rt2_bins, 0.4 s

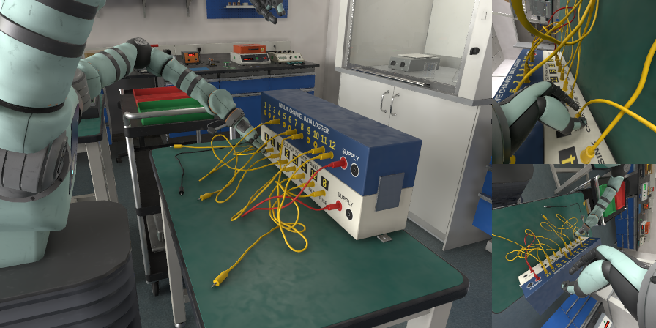R 504 -98 452, 45 -38 -80, 0 90 -43, 9, tips 13 24 104, 13 54 105, 5 37 63. L 620 244 53, 61 3 -79, -12 99 -5, 9, tips 13 -24 104, 13 -54 105, 5 -36 61. Base. Camera 218 -733 458, 31 87 -39, 94 -34 -1

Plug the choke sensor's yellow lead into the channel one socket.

0 128 128 128 128 128 128 227 128 128 128 128 128 128 128 128 128 124 130 134 128 128 128 228 128 128 128 128 128 128 128 128 128 128 128 128
